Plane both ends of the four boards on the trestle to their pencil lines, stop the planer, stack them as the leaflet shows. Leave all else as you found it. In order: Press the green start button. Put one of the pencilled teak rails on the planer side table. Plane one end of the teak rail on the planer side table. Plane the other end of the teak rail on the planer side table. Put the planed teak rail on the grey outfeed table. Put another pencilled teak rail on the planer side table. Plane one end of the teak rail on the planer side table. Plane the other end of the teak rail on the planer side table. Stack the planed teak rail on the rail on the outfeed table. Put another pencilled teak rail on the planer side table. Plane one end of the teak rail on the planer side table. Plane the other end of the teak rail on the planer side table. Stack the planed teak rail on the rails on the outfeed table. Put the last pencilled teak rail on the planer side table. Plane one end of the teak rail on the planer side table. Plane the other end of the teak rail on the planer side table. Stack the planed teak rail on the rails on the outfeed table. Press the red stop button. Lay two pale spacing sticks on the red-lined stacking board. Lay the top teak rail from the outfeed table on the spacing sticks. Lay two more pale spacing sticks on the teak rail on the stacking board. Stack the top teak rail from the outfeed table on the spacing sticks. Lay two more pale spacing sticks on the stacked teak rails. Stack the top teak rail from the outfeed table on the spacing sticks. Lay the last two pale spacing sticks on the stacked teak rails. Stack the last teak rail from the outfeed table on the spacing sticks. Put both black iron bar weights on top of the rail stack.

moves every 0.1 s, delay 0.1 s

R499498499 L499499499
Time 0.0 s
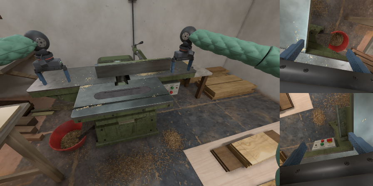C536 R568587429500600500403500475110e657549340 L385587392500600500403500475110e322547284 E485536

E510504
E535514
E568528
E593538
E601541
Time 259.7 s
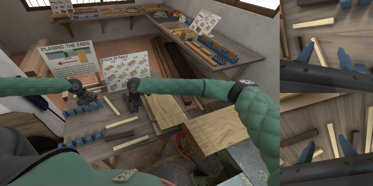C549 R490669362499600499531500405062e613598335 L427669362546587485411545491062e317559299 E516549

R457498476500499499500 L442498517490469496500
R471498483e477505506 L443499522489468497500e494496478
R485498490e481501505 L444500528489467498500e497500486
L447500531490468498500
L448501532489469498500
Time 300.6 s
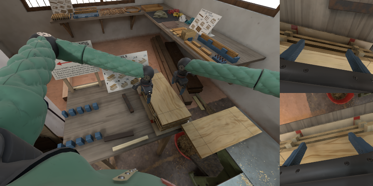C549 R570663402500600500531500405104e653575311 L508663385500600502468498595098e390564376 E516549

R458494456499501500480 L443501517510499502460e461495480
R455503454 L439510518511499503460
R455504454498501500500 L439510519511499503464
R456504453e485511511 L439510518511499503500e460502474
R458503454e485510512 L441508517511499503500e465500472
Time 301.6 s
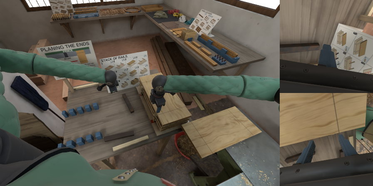C549 R524662355500600498529498404062e643582321 L446668405489591540466459585000e345561345 E516549

R458506454500499500500 L439504513511496505500e477502472
R458508452501499500500 L437504511512496506500e479503472
R458508452501499500500 L437503510512495507500e480502473
R458508453501498500500 L436502509512494507500e483501475
R460507455 L436502508512494508500
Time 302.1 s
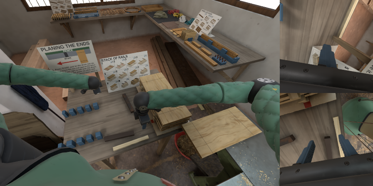C549 R504665333500600499530499405062e625593330 L416671412479581555466441573000e331561327 E516549

R469506465 L436501507512494508500
R480504476501499501500 L438501507511494508500
R491501487 L438500507511494508500
L440500506511494508500
L453499504509495506500
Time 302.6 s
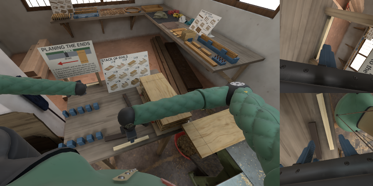C549 R487669315500600500532500405062e611602334 L381674417462563567468423555000e324563314 E516549

L467499503507497504500
L484499501
L495498499501499501500
hold
hold
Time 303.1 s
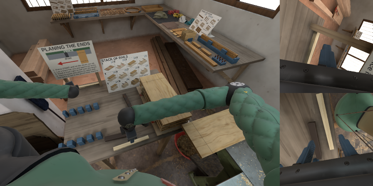C549 R487670315500600500532500405062e611602334 L362674419453552572471414543000e322563310 E516549

hold
hold
hold
R501499497 L503498498
hold
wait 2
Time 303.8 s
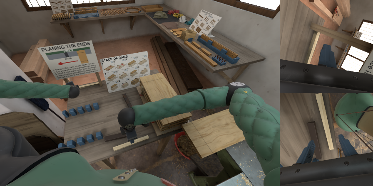C549 R487670315500600500532500405062e611602334 L363674419453552571471414543000e322563310 E516549

L497506508e508501517
L493515520
L489524536
L486533542
L489534540
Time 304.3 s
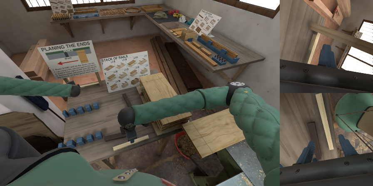C549 R487669315500600500532500405062e611602335 L359681428453552571471414543000e326564319 E516549

L494530531
R500498498 L498518517
L500506504
L500500498
L501499498500501500500
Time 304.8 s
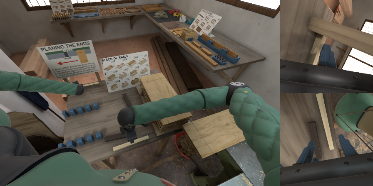C549 R487669314500600500532500405062e610601334 L356694441452552571471414543000e335571330 E516549

R501499499
hold
hold
hold
hold
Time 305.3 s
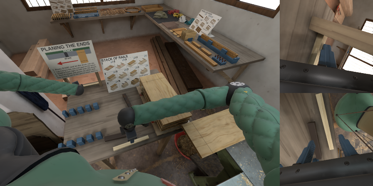C549 R487669315500600500532500405062e610602334 L356695442453552572472414543000e335571331 E516549

L500498498
hold
L501499499
L501500499
hold
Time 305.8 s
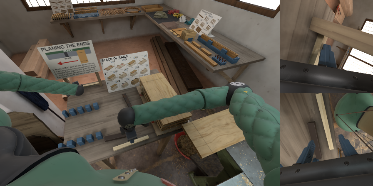C549 R487669315500600500532500405062e610602334 L356695442453552572472414543000e336571331 E516549

hold
L500500499
L501500499
L503499499
L506499500
L509500502
